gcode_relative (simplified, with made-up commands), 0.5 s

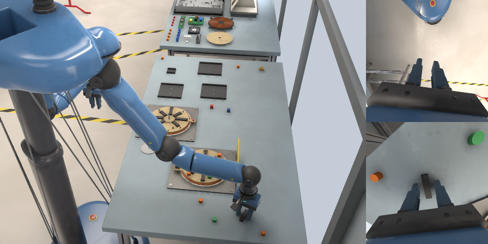R 328 -690 875, 0 0 -100, -29 96 0, 37. L 310 281 891, 0 0 -100, -52 86 0, 25. Base. Camera -521 -1199 2174, 54 54 -65, 71 -71 0

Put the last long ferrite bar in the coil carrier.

T1 G91 G1 X0.2 Y0.0 Z-0.6 A0.0 B0.0 C0.0 S0.0
